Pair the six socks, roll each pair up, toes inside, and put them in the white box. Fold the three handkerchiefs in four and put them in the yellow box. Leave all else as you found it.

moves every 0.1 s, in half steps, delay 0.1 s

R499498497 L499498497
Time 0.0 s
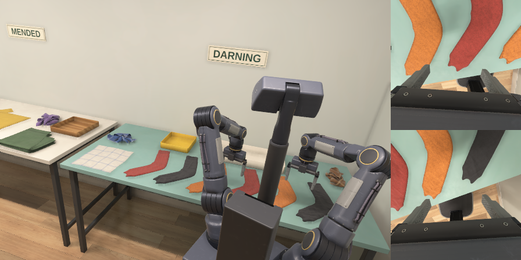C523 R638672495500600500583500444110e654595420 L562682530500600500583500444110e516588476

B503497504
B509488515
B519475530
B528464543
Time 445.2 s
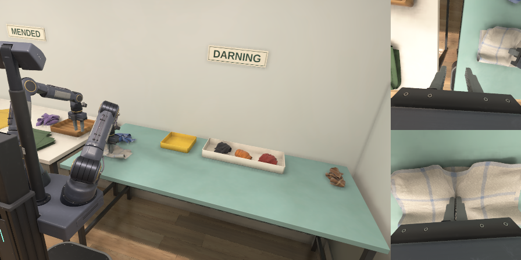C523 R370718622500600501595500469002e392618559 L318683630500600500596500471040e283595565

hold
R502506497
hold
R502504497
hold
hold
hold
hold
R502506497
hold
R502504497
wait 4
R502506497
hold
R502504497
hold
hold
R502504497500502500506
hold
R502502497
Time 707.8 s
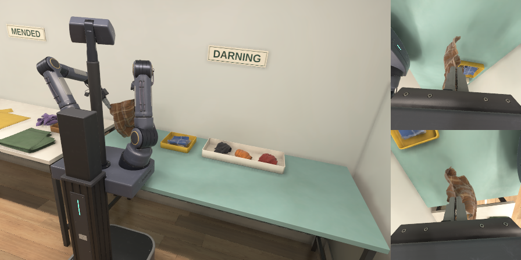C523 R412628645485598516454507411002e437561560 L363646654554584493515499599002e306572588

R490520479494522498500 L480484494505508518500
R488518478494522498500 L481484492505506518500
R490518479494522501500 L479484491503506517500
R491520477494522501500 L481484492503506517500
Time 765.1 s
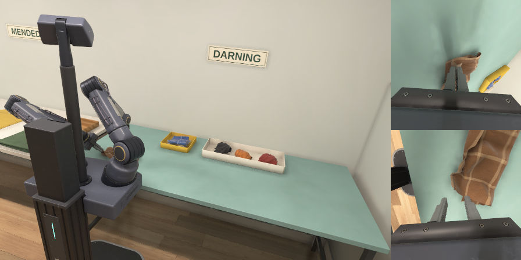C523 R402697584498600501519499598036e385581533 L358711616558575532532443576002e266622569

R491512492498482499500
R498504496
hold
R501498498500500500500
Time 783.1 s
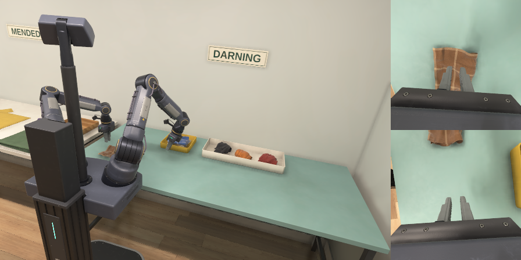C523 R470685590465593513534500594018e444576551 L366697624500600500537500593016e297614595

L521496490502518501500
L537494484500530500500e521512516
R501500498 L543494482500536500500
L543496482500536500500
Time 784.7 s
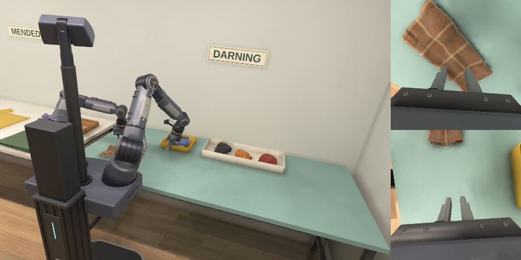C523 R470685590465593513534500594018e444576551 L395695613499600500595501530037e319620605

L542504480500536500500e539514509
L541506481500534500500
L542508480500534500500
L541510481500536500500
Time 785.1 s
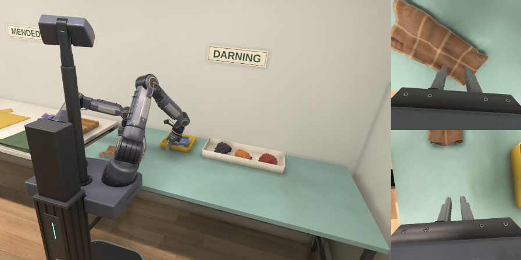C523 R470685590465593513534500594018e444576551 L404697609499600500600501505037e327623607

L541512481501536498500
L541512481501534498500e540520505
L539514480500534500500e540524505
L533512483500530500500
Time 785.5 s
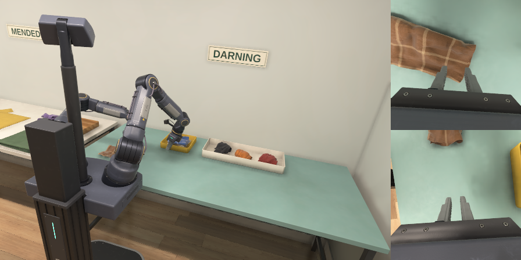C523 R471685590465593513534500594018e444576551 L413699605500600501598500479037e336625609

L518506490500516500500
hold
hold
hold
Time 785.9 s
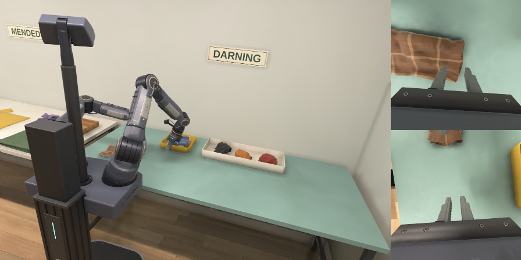C523 R471686590465593513534500594018e444576551 L417701603499600500594501466037e341628609

hold
hold
L497498498
hold
L498498499
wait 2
L498514496500502500500
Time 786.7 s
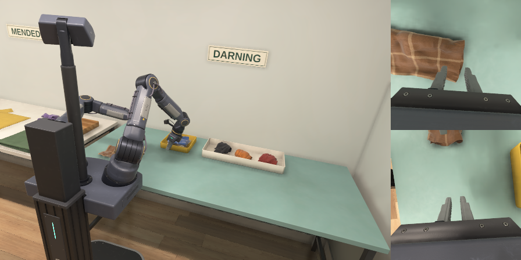C523 R471685590465593513534500594018e444576551 L417701603499600500594501466037e341627609

L497528493
L495538492500502500500
L496536495500502500500
L496536495e501526503
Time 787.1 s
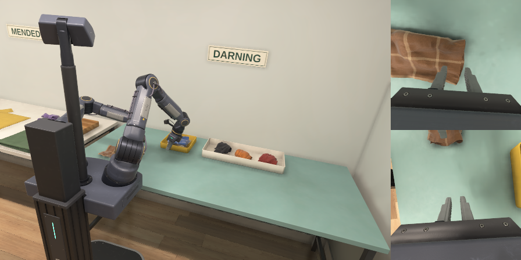C523 R471685590465593513534500594018e444576551 L417706603499600500594501465037e341630609

L496536495500502500500e501530503
L498536496
L497534498
L498522499
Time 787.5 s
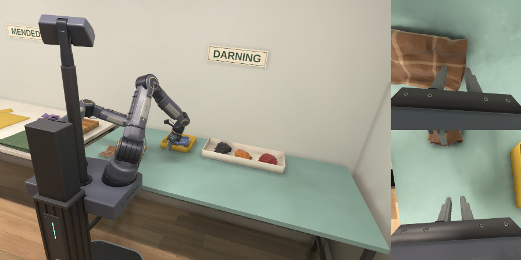C523 R471685590465593513534500594018e444576551 L416714602499600500593501464037e341635610

L498506499
hold
hold
L498500499
hold
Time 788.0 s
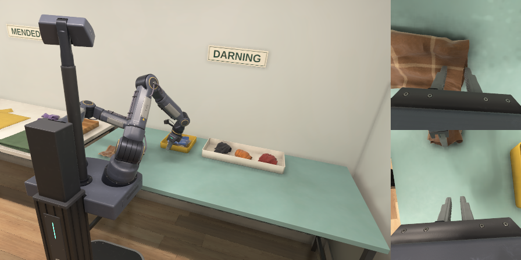C523 R471685590465593513534500594018e444576551 L416717602499600500593501464037e342636610

L499502497
L499502497
hold
L500502500
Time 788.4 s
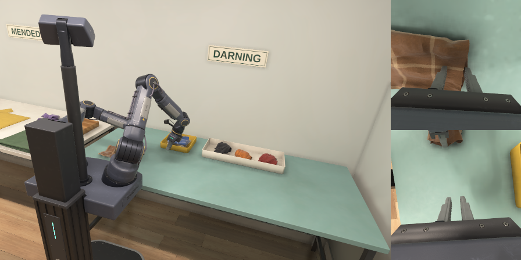C523 R471685590465593513534500594018e444576551 L416717602499600500593501464037e342636610

hold
L498502499
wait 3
L498502499
hold
L498504499
hold
hold
L498504499500500500497
L496502499500500500496
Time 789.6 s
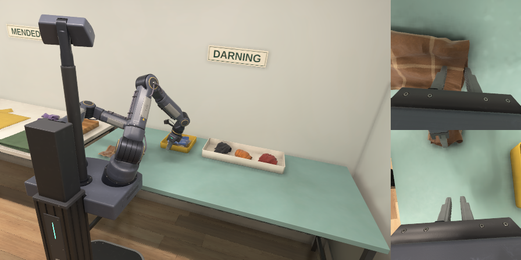C523 R471685590465593513534500594018e444576551 L416718602499600500593501464037e342636610

L494502501500500500508
L493504500500500500497
hold
L493502500
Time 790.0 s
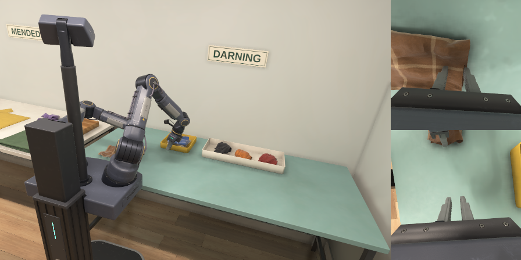C523 R471685590465593513534500594018e444576551 L416718602500600500593500464035e341636610

L493504500
L493504500500500500497
L493504500
L493504500502500501497
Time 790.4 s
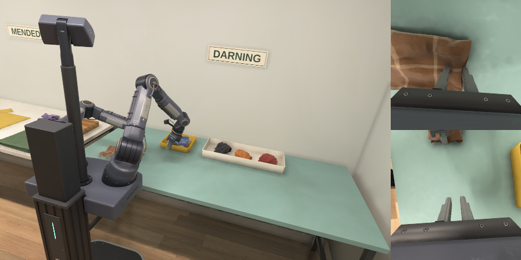C523 R471685590465593513534500594018e444576551 L415718603500600500593501464027e340636610

L493504500
L493504500500500500497
L492504502
L493504500500500500497
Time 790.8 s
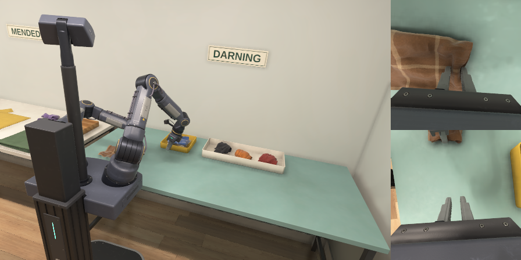C523 R471685590465593513534500594018e444576551 L414718603499600501593501464021e340636610

L493504500
L493504500500500500497
L493504500
L493504500500500500497
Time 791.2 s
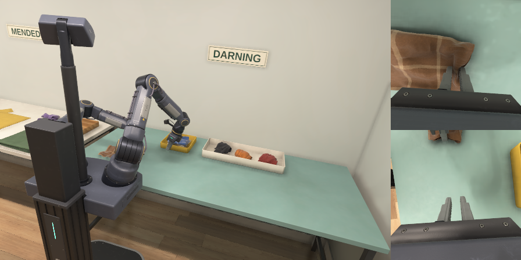C523 R471685590465593513534500594018e444576551 L413718603500600501593501464015e339636610

L493504500
L493504500500500500497
hold
L496504499500500500497
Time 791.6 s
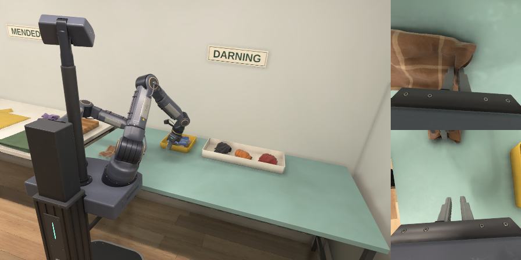C523 R471685590465593513534500594018e444576551 L412718604500600501593501464008e338635610

hold
hold
hold
L497502498499500502497
hold
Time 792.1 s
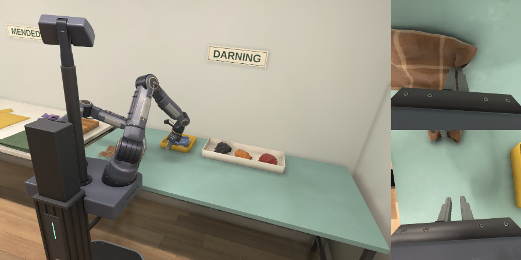C523 R471685590465593513534500594018e444576551 L412718604500600501593500464003e338635610

hold
L498502499500500500506
hold
hold
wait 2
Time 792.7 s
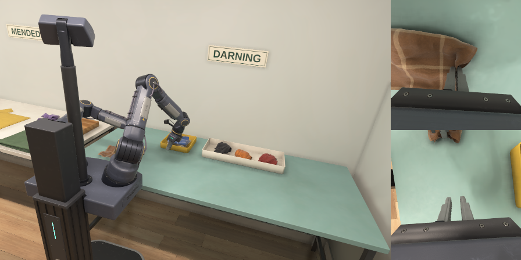C523 R471685590465593513534500594018e444576551 L412717604499600500593501464003e338635610

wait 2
L498488499499500497500
L497478498498500492500
L496470499498500489500
L496470499497500491500
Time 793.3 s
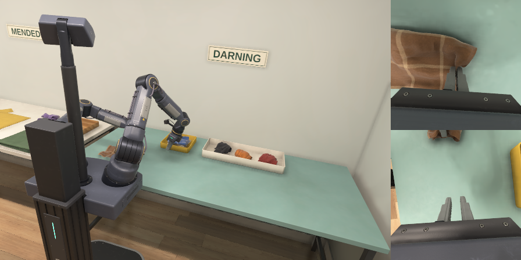C523 R471686590465593513534500594018e444576551 L412715604502600500593498464003e336634610

L494470501497500491500
L492472502497500491500
L489472502497500491500e463502498
L489474502497500491500e466504497
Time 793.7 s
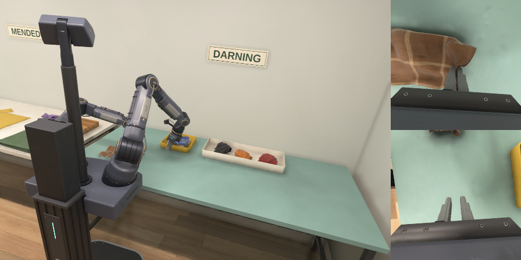C523 R471685590465593513534500594018e444576551 L411709604509600497593491464003e330632609

L487474501497500491500e467498495
L489476502497500491500
L492484502
hold
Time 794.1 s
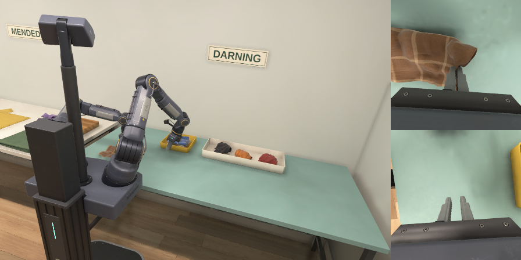C523 R470686590465593513534500594018e444576551 L408704605515599495592484465003e322631608

hold
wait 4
L501500498
hold
hold
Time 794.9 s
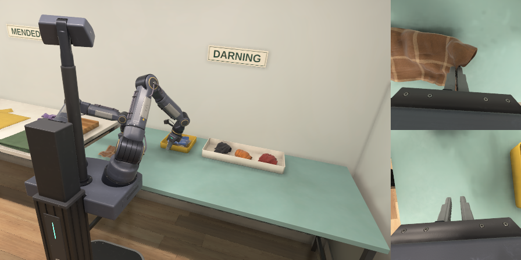C523 R470685590465593513534500594018e444576551 L408704605516599494592483465003e322631608

hold
L492488502498500496500
L483476503497500491500
L480472506494500487500
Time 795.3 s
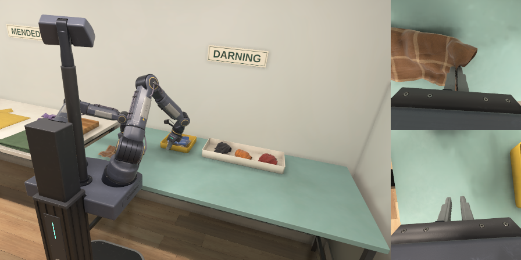C523 R471685590465593513534500594018e444576551 L407702606518598493592481465003e321631608

L478474507494502487500
L477476509494502487500
L476478508494500487500
L474482507494500487500e455514485
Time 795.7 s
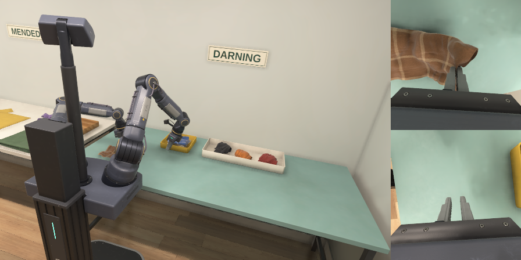C523 R470685590465593513534500594018e444576551 L403697607527596489589471465003e311631605

L473484509496500488500e453518484
L472488510496500488500
L472490510494500487500
L472490510494500487500
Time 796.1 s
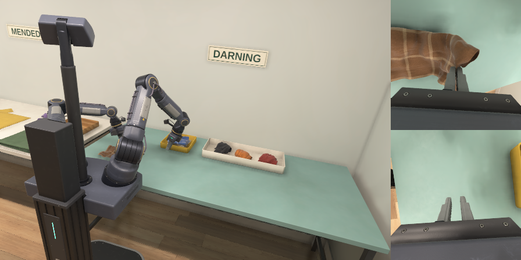C523 R470685590465593513534500594018e444576551 L397694610535592486586462466003e301634602

L472492510496500488500
L472494510495500490500
L473496509495500490500
L480496506
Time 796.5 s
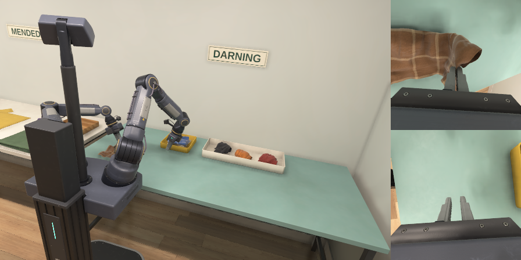C523 R470685590465593513534500594018e444576551 L391693612543588483582453468003e293637597

hold
hold
hold
hold
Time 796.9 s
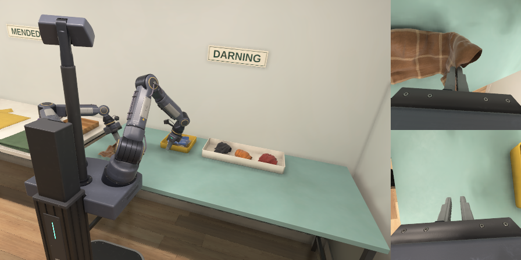C523 R470685590465593513534500594018e444576551 L389693613545587482582452468003e290638596

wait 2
L489502502499500494500e486520493
L477504506498500489500e470530480
L470506509494498487500e466532475
L473506509494498487500e474532478
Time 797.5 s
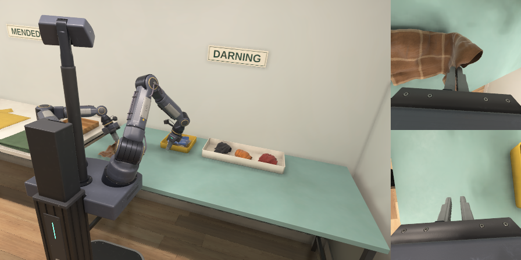C523 R470686590465593513534500594018e444577551 L386694614549585481579447469002e287641594

L473508509496500488500e477536477
L473512509496500488500e477534477
L475514510494500487500e476538475
L476514508495500485500
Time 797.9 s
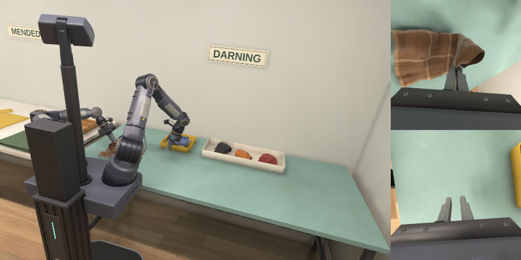C523 R470686590465593513534500594018e444576551 L381696616557579478574439472002e281648588

L478514507495500485500
L480520506494500487500
L480520506494500487500
L480522506495500485500
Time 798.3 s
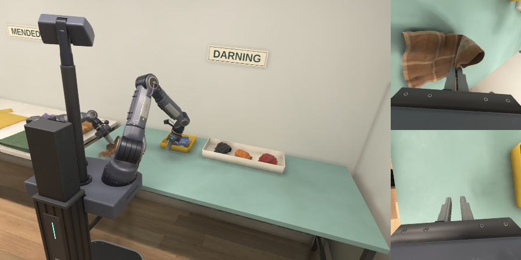C523 R470685590465593513534500594018e444576551 L376699618565572475567430474002e277656584

L481522507495500485500
L482522505494500487500
L483522503494500487500
L485524505494500487500
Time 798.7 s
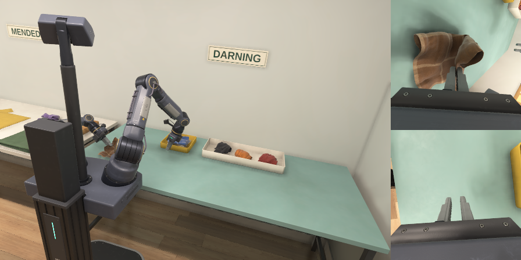C523 R470685590465593513534500594018e444576551 L372704619572564472559423477002e276663579

L488526504496500488500e504540486
L489526502495500490500
L493516500
L496504499499500497500
